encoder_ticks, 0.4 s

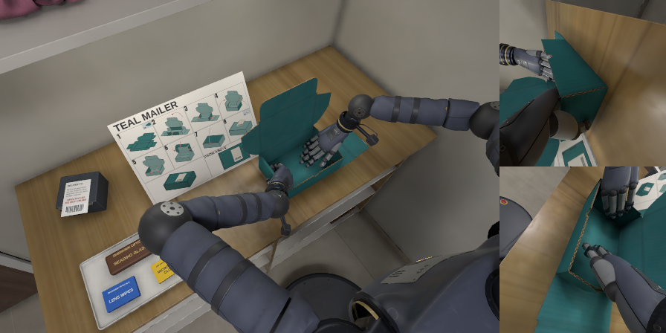R joints 73 38 -93 83 92 -60 -46, 537 -165 18, 0 -29 -96, 6 96 -29, 31, tips 55 104 74, 27 143 97, 4 157 98, -18 145 97, -40 123 85. L joints 88 33 -130 113 1 -43 38, 525 84 30, 69 22 -69, -18 98 13, 7, tips 16 -43 124, 21 -66 126, 4 -65 125, -12 -64 121, -27 -63 109. Torso joints 759. Base. Camera 145 311 870, 47 -19 -86, -39 -92 -1
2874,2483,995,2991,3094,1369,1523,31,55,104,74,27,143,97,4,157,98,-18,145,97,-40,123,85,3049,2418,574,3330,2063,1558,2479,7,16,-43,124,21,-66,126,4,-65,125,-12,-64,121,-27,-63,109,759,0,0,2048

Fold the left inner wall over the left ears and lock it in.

2880,2457,968,2966,3067,1337,1549,16,56,105,74,27,143,97,4,126,123,-18,145,98,-40,123,85,3026,2439,605,3325,2055,1562,2437,0,15,-46,123,21,-64,125,4,-64,125,-12,-65,121,-27,-63,109,757,0,0,2048
